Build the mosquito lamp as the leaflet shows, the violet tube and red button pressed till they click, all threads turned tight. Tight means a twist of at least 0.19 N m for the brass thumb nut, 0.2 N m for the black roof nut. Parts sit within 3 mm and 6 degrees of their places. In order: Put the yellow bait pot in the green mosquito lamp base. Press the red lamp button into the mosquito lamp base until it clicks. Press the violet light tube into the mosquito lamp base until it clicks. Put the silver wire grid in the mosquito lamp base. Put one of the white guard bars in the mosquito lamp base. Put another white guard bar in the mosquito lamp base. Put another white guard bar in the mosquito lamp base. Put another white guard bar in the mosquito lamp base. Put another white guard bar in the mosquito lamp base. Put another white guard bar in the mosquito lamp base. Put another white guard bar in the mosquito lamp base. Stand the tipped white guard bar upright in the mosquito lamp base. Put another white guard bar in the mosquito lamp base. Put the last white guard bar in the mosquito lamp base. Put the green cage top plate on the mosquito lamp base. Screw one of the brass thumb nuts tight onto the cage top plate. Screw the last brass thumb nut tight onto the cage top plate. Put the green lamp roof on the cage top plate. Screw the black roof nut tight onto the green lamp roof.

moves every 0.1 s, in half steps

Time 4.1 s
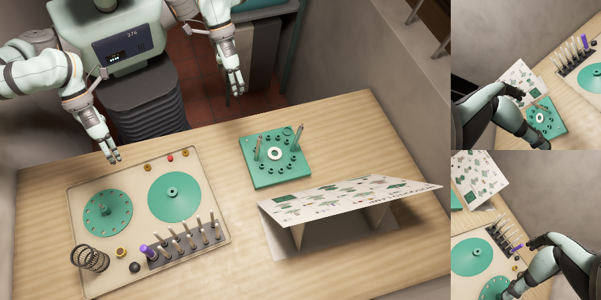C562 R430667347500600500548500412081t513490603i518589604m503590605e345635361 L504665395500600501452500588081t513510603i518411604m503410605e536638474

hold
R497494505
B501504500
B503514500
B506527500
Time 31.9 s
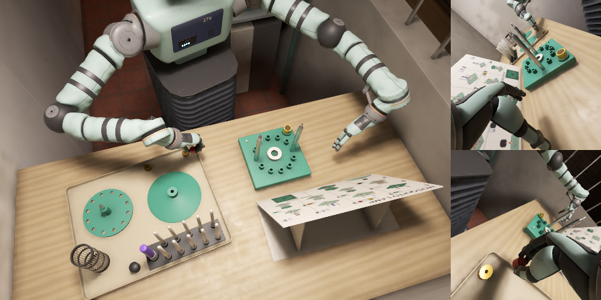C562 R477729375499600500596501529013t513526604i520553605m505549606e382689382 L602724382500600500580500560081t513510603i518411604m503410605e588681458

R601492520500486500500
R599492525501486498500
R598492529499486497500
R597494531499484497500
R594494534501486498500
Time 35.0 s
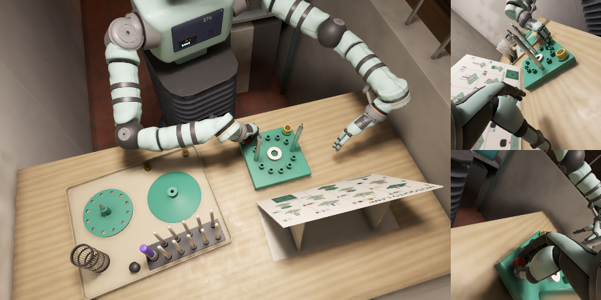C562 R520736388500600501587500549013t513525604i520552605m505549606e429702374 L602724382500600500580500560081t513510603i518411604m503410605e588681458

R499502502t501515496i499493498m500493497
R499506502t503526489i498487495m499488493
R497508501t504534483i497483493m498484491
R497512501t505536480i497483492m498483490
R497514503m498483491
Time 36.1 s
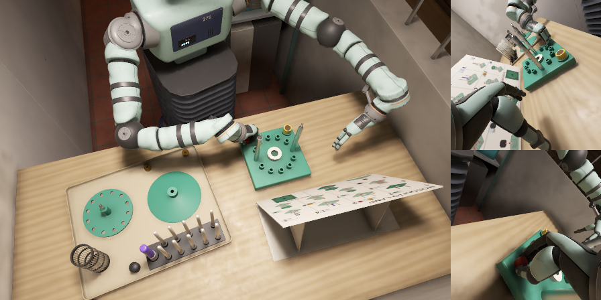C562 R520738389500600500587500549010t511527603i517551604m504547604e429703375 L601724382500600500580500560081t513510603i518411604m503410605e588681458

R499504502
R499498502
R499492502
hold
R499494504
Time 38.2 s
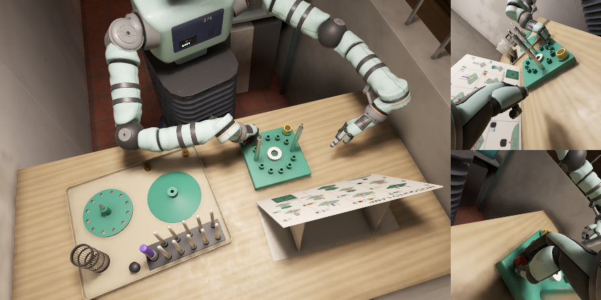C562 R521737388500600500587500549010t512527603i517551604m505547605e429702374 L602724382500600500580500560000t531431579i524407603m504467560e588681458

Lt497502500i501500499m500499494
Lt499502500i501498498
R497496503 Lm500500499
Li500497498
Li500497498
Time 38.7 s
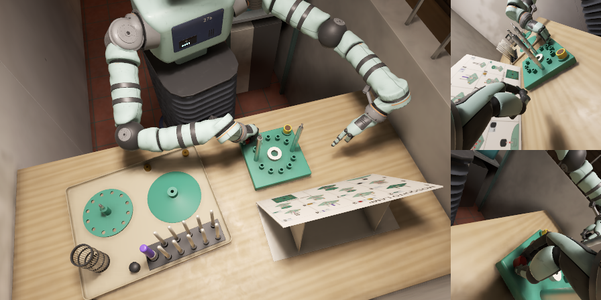C562 R520737388500600500587500549010t512527603i517551604m505547605e429702374 L602724382500600500580500560000t528434579i524411604m505466554e588681458

Rt504535482 Li500497498
Rt502522491i500489496m499489494
R499494504500502500500t500504499i500498499m500498499
R499494504t500499500i500501500m501501500 Li501497498
R499494502500502500500t501499500i500502500m501502500 Li501497498
R499494502t501499500i499502500m500502500 Li501497498
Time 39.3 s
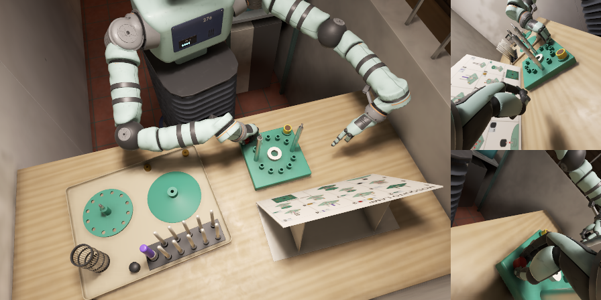C562 R521737388500600500588500548015t511524604i517553605m505549605e429702374 L602724382500600500580500560000t528435579i524411604m505466554e588681458

R499490502500498500500t501499499i499503500m500502500 Li500497498
R497480501t501494499i500508500m500510500 Li500497498
R494466498t501491500i501510501m500512500 Li500497498
R486454486500506500500i501507500 Li500497498
R470446466500516500500t500497501i503502500 Li501497498
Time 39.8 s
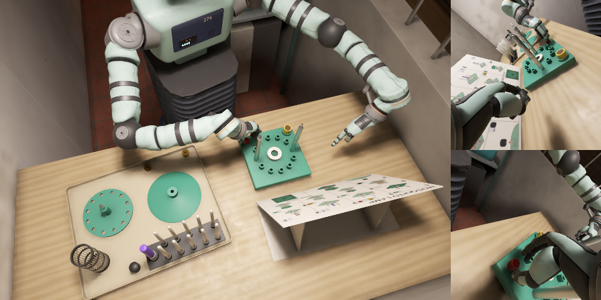C562 R519731387500600500588500547033t513516604i517563605m505561605e428698373 L602724382500600500580500560000t528435579i524411604m505466554e588681458

R454446445500524500500m501502500 Li501496498
R444456431500528500500t500501500
R438466424500532500500t500501500
R437470422500532500500
R439470423500532500500 Li500497498
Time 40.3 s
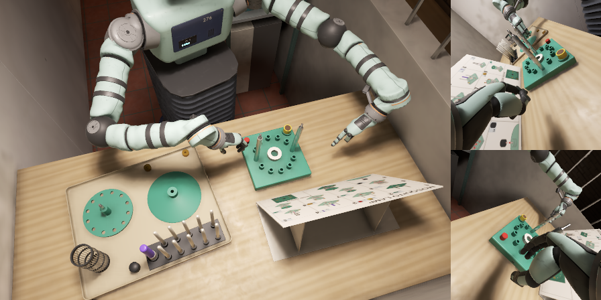C562 R505720368500600500598500522034t513516604i520562605m506562605e411689370 L602724382500600500580500560000t528435580i524411604m505466554e588681458

R439470423500534500500 Li500497498
R438470424499534502500 Li500497498
R438468424499534502500 Li500497498
R438468424498532499500 Li501497498
R439470423498532499500 Li501497498
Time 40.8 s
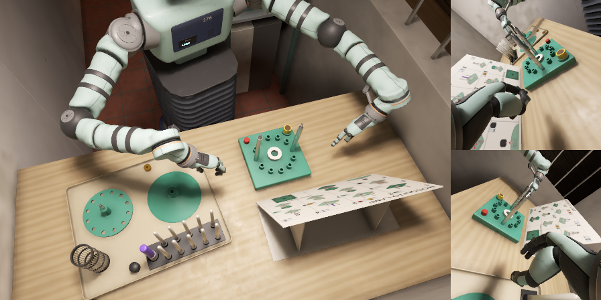C562 R488712346500600500599500490034t513516604i520562605m506563605e397681373 L602724382500600500580500560000t528435580i524411604m505466554e588681458

R439470423499534502500 Li501496498
R439468423499534502500
R438468424498532499500
R438470424498532499500
R438470424499534502500 Li500497498
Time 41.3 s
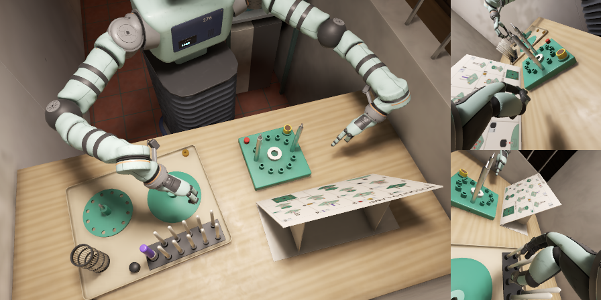C562 R471704324501600500591500459034t513516604i520562605m506563605e391675375 L602724382500600500580500560000t528435580i524411604m505466554e588681458

R440468425499534502500 Li500497498
R440468425497532501500 Li500497498
R441470423497534501500 Li500497498
R442478426497534501500 Li500497498
R446496432497530501500 Li501496498
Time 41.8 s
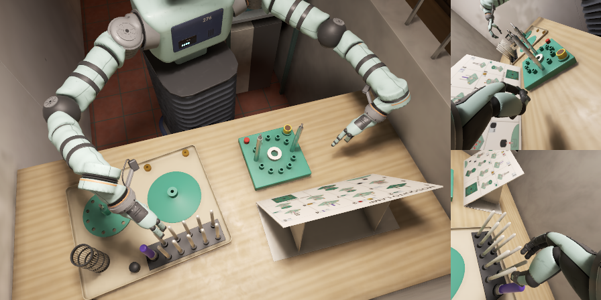C562 R454697302500600500574500432034t513516604i520562605m506563605e393671374 L602724382500600500580500560000t528435580i523411604m505466554e588681458

R455518443497524501500
R471538464497516501500
R485546482499508502500 Li500497498
R496538494500504500500 Li500497498
R499524502 Li500497498
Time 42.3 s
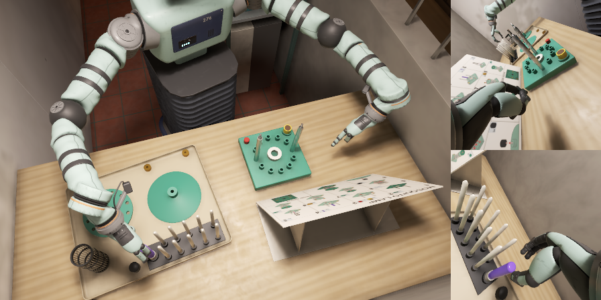C562 R446706292500600500564500423034t513516604i520562605m506563605e395674373 L602724382500600500580500560000t528435580i524411604m505466554e588681458

Li500497498
Li501497498
Li501497498
Li501496498
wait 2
R502496505
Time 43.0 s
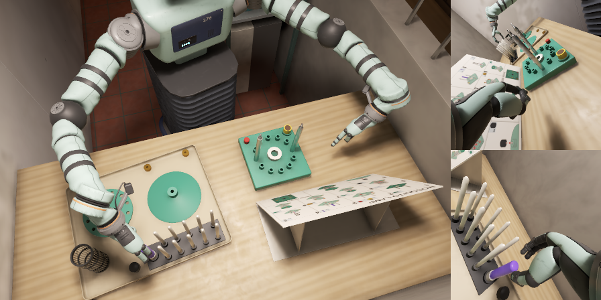C562 R446708293500600500564500423034t513516604i520562605m506563605e395675373 L602724382500600500580500560000t528435580i524411604m505466554e588681458

Li500497498
Li500497498
Li500497498
Li500497498
R499498502 Li501497498
R499516502 L484502514i501497498
R497536503 L465508526i501496498
R499540504 L449514535
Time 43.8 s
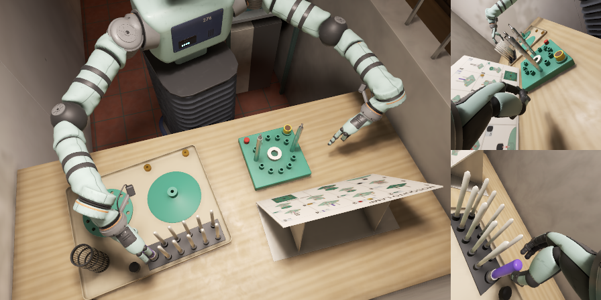C562 R446712293500600500564500423034t513516604i520562605m506563605e394677373 L598725384500600501580499560000t528435580i524411604m505466554e591683464

R499534504 L438516543
R499520504 L432518546
L432518546i500497498
L439518540499500502500i500497498
L448516532i500497498
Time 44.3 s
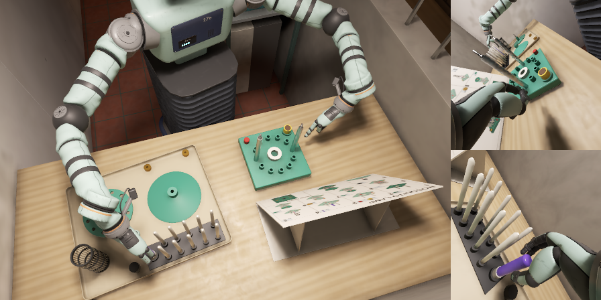C562 R446718293500600500564500423034t513516604i520562605m506563605e394680374 L581730395501600500580499560000t528435580i524411604m505466554e597688480

L458522515499500502500i500497498
L470532495i500497498
L482530491i501496498
L492520497
L499514502
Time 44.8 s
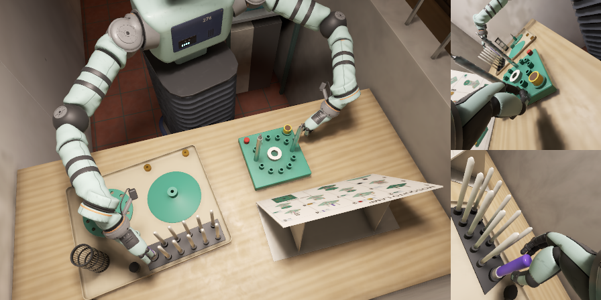C562 R446718293500600500564500423034t513516604i520562605m506563605e394680374 L574738396500600500580500560000t528435580i524411604m505466554e596692481

L502512505i500497498
L504512506i500497498
L506516506i500498498
L506518506i501499498
L506520506i501500498
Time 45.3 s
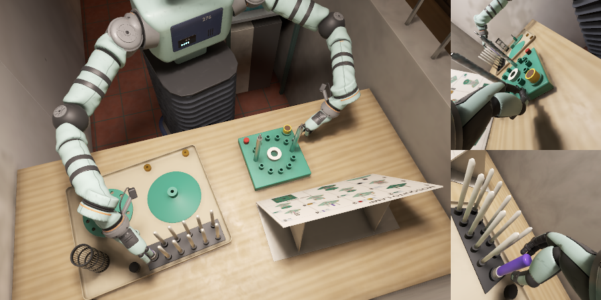C562 R446717293500600500564500423034t513516604i520562605m506563605e395680374 L574740396499600498580502560000t528435580i524406602m505466554e596694481

L507520505
Li500507500
Li500506500
Li499509502
L501510504i499510504
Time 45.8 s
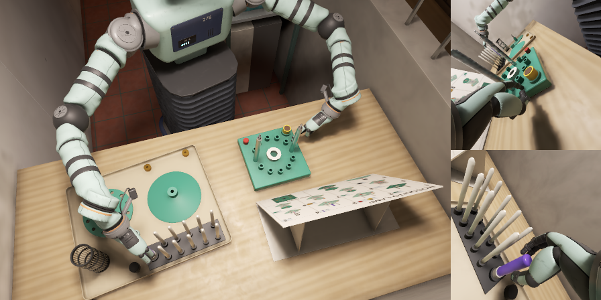C562 R446718293500600500564500423034t513516604i520562605m506563605e395680373 L575741397497600498580503560000t528435580i526399595m505466554e596695482

Li499511505
Li499512506
Rt500501500m500499500 Li499513507
Rt500505500i500496500m500495500 Li498514507
Li498516507
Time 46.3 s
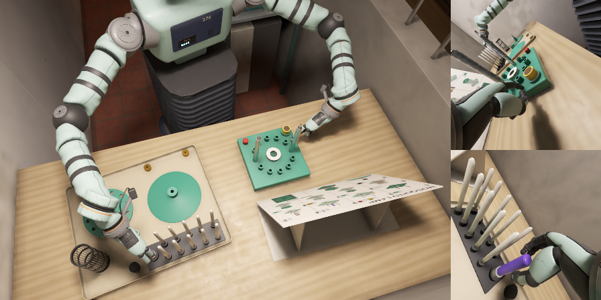C562 R446717293500600500564500423031t513517604i520561605m506561605e395680373 L575741397497600498580503560000t528435580i525399597m505466554e596695482

Rt500504500i500496500m500495500
Rt500504500i500496500m500495500 Li498517507
Rt500504500i500496500m500495500 Li498518507
Rt500504500i500496500m500495500 Li498518508
Rt500504500i500496500m500495500 Li498519508
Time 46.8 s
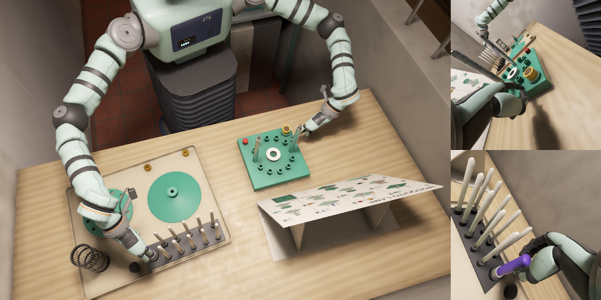C562 R446718293500600500564500423018t513523604i520555605m506553605e395680373 L575741397497600498580504560000t528435580i525400598m505466554e596695482

Rt500502500i500496500m500497500
Rt500499500i500498500m500501500 Li499520507
Rt500505499i500500499m499498499 Li499520507
Rt501510497i500499499m499496498 Li498522507
R504494501 Li498523508
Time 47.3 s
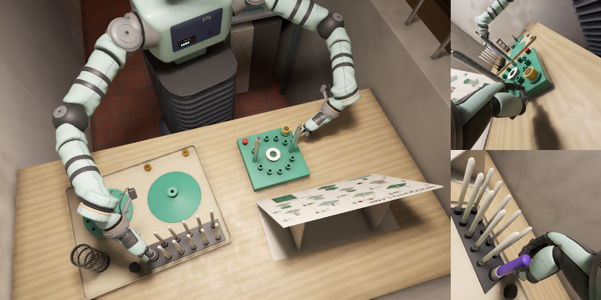C562 R446718293500600500564500423016t513525604i520554605m505552605e395680373 L575741396497600498580504560000t528435580i525400599m505466554e596695482

R504474501t500507498i499497499 Li498524508
R503448503i499496499 Li498525508
R503422503 Li497527508
R501402503t500507498m500495498 Li497528507
R503392503t500509498i499495499 Li497528507
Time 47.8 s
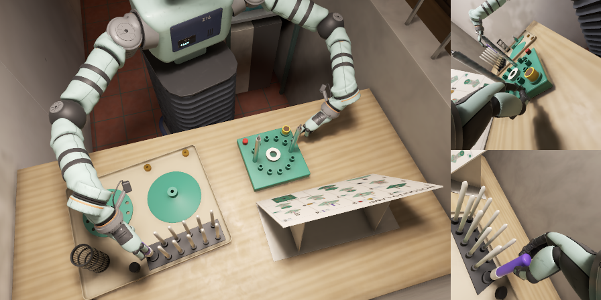C562 R446702293500600500564500423015t513525604i520554605m505552605e396673373 L574740396497600498580504560000t528435580i525403600m505466554e596695482

R505390504 Li497528506
R510392508t500510497m500495498 Li497528506
R517394512499498502500 Li497529506
R532400524499496502500
R548412539500494500500 Li496529505
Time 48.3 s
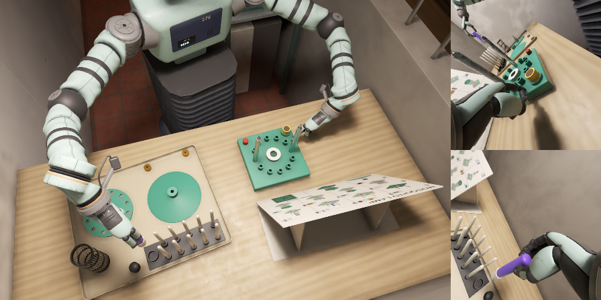C562 R449674296500600500565500424014t513526604i520553605m505551605e403660371 L574740396496600497580504560000t528435580i525405601m505466554e596695482

R562432552500490500500
R575454563500488500500 Li496530505
R582474568500488500500 Li497530504
R586488569500488500500 Li497531504
R587496570500488500500e513494498
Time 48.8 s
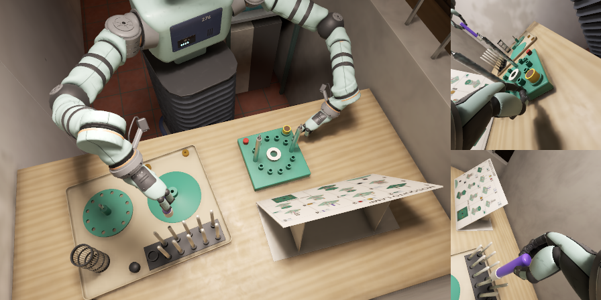C562 R468663312500600499572500431014t513526604i520553605m505552605e406656371 L574740396496600497580505560000t528435580i524407602m505466554e596695482

R587498572502486501500e523494496
R585496571502486501500e530496494 Le500496494
R585498571500488500500
R585496571501488498500
R585496571503486499500
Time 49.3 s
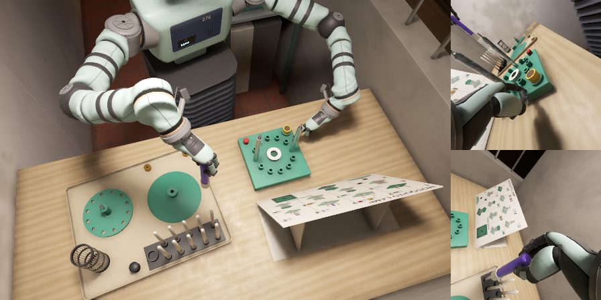C562 R491662331500600499580500440014t513526604i520553605m505552605e414654370 L574740396496600497580505560000t528435580i524409602m505466554e596694482

R586498569502486501500
R586498569500488500500
R585496571500488500500
R583498570500486500500
R584498569501486498500
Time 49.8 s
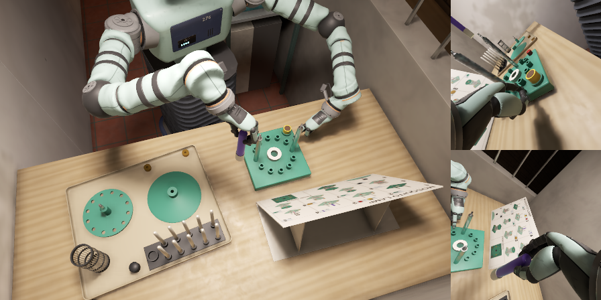C562 R514662351499600499587500451014t513526604i520553605m505551605e429651370 L574740396496600497580505560000t528435580i524409602m505466554e596694482

R584498569501488498500
R584504569500488500500
R582514568500488500500
R573534563500488500500 Li497527504
R565556555501490498500 Li497526504
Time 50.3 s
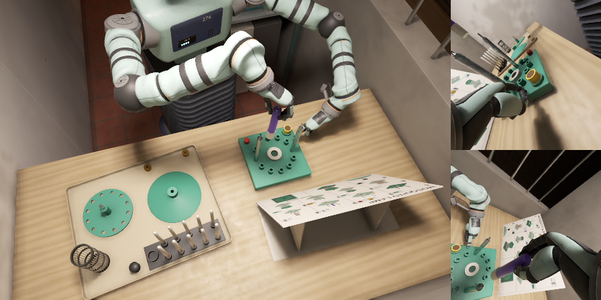C562 R536666369499600499592501461014t513526604i520553605m505552605e447651373 L575740396496600497580505560000t528435580i524410602m505466554e596694482

R548578539501492498500
R530592524 Li497525504
R515598512500498500500t499509497 Li497524504
R507598505
R502586501
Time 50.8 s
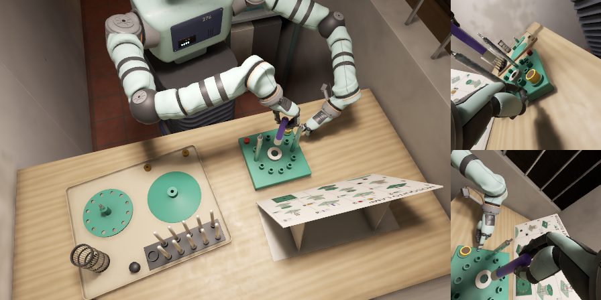C562 R544691376499600499594500465014t512525604i520553605m505552605e452665373 L575740396496600497580505560000t528435580i524410603m505466554e596694482

R500572500 Li497523503
R500552500
R500536500
R500520500 Li498522503
hold
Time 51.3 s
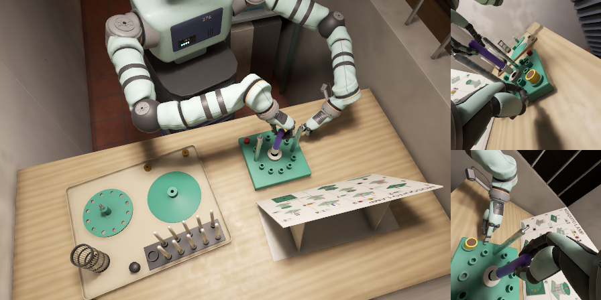C562 R544705376500600500594500465014t512525604i520553605m505552605e450674372 L575740396496600497580505560000t528435580i523410603m505466554e596694482

Li498521504
hold
Rt501509498 Li498520504
hold
R501498498
R501500496 Li499521504
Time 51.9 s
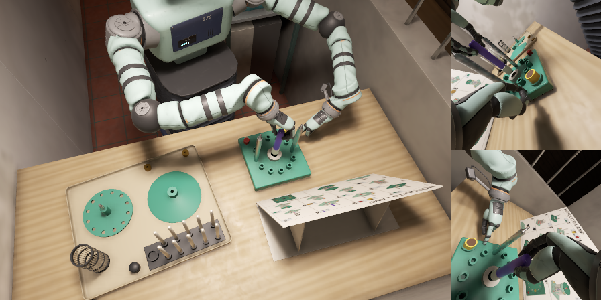C562 R544705375499600500594500465015t512525604i519553605m505551605e450674372 L575740397496600497580505560000t528435580i524408602m505466554e596694482

hold
hold
hold
Li498520504
R500498500
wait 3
Li498520504
hold
R490500503496500488500e479524494
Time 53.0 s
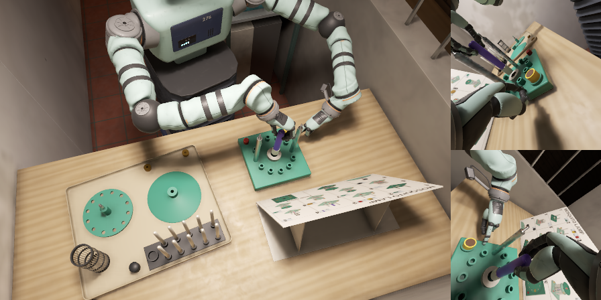C562 R544705375499600500594500465015t512525604i519553605m505551605e450674372 L575740396496600497580505560000t528435580i524408602m505466554e596694482

R479504505488500474500
R476508506489500473500
R478510507493500478500
R487512506496500488500
R497510503
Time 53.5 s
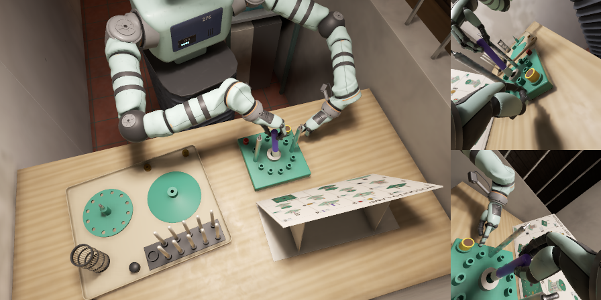C562 R539707377519598491591479466015t512525604i519553605m505551605e439683370 L575740397496600497580505560000t528435580i524407602m505466554e596694482

R502506501
R502504501 Li497521504
R497502501 Li497522504
R495500502
R500500500502500505500
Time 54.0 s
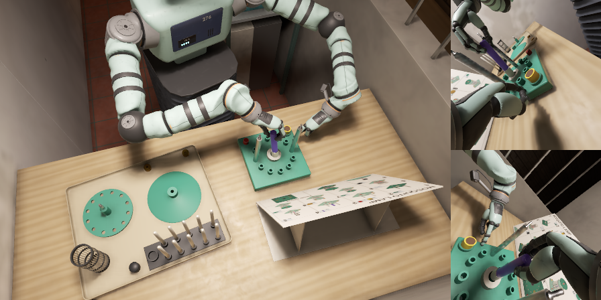C562 R539709377519598491591479466015t512525604i519553605m505551605e438684370 L575740396496600497580505560000t528435580i524407602m505466554e596694482

R510500497505500510500
R517500495503500514500
R519500494505500515500 Li498522504
R517502493506500513500
R514504497504500512500
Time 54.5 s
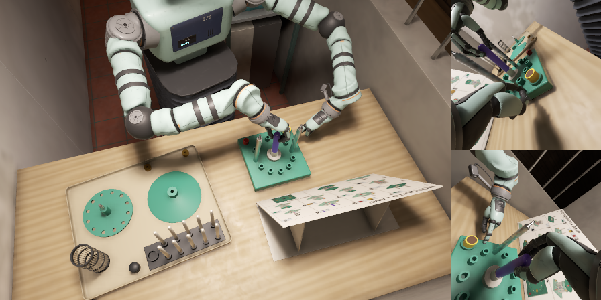C562 R542710376508600496593491465015t512525604i520553605m505551605e445680371 L575740396496600497580505560000t528435580i524407602m505466554e596694482

R509506499t502509497i499494498
R504506499
R501506498 Li498522505
hold
Rt500506499i500496499m500497499
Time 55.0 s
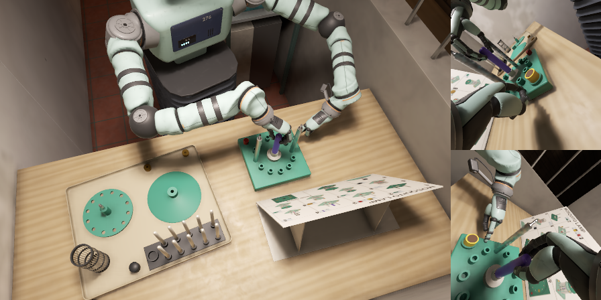C562 R543711375505600497594494465014t513525604i519553605m505551605e447680372 L575740396496600497580505560000t528435580i524407602m505466554e596694482

R502498501 Li498523505
Rt500508499
R500502500t501516495i499492497m500493497
R500506500t503525490i498487495m500488494
R500508500t503526489i498486495m499487494
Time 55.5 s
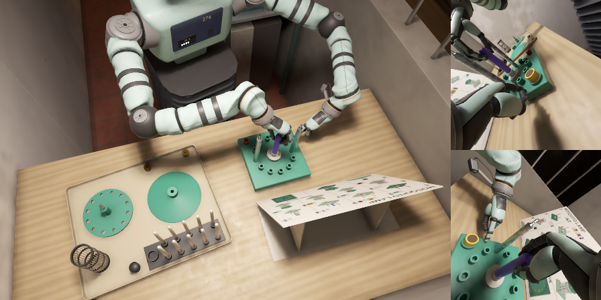C562 R543712375505600497593494465013t513526604i520553605m506551605e447681372 L575740397496600497580505560000t528435580i524407602m505466554e596694482

R500512500t503529487i497485494m499486493
R500516500t504531485i497483493m499484492 Li499523504
R501518498t505534482i497481492m499482491
R503522499
R502526501t505535480i495484493
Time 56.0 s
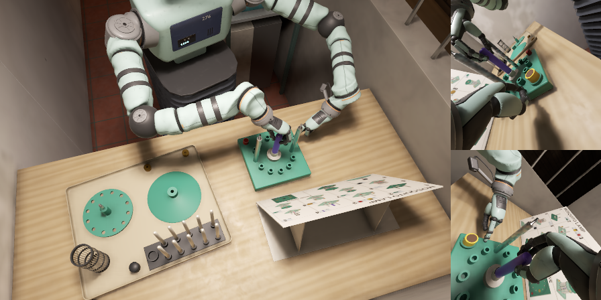C562 R543712375506600496593493465010t512528603i524552604m505550605e447681372 L574740397496600497580505560000t528435580i524408602m505466554e596694482

R501524498t505533482
R504522501
R504516499
R504508499
R504502499
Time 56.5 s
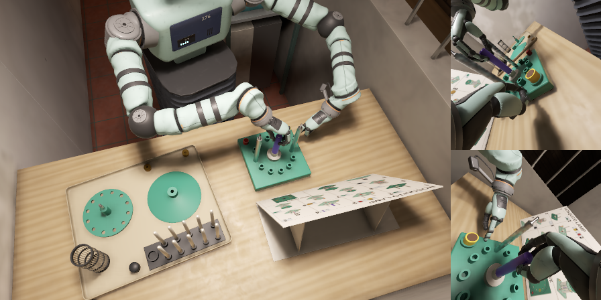C562 R542713375505600496593494465010t511529603i522553605m503550605e447682372 L574740397496600497580505560000t528435580i525409602m505466554e596694482

R504496499 Li498521504
R504494501 Li497520504
hold
hold
hold
Li497520504
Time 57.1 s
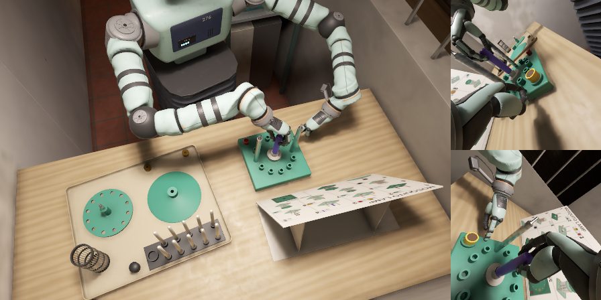C562 R542712375505600497593494465010t511529603i522553605m503550605e447681372 L575740396496600497580505560000t528435580i524409602m505466554e596694482

hold
hold
Li497519504
R503496503
hold
hold
hold
hold
Li498519504
hold
hold
hold
hold
Li499519504
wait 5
Rm501483489
hold
hold
R501498503500500500500 Li498518504
hold
hold
